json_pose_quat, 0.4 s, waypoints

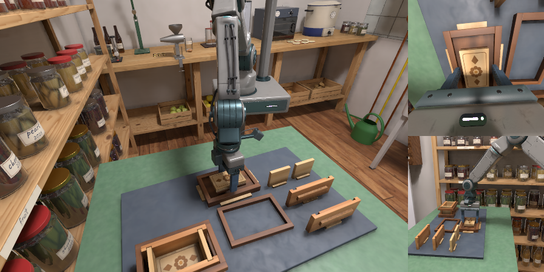R 593 -137 47, 1 0 -100, 96 29 1, 74. Base. Camera 1031 -204 516, -82 1 -57, 4 100 -5
{"arm": {"position": [0.593, -0.137, 0.047], "rotation": [0.007, 0.594, 0.804, 0.004], "gripper": 0.074}, "base": [0.000, 0.000, 0.000]}

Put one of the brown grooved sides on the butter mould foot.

{"arm": {"position": [0.594, -0.134, 0.058], "rotation": [0.007, 0.594, 0.804, 0.003]}}
